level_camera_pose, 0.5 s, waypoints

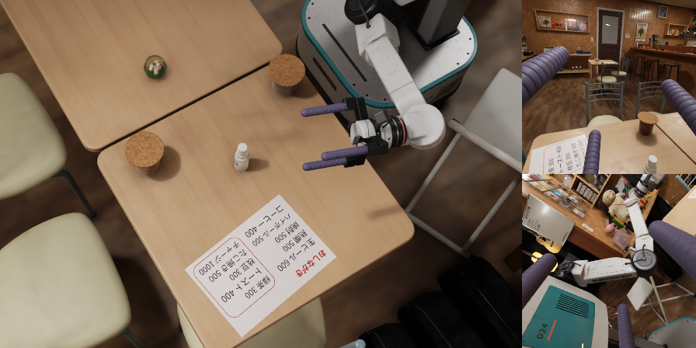R 98 1270 1295, 60 7 -80, -80 14 -59, 116. L 174 1373 647, -95 -14 -26, -22 -27 94, 116. Camera 2398, 5 92 39, 100 -5 0
R524817574560507420420514441116 L544843412405486474478473594116

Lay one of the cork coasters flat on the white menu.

L532847405406479472481461590116
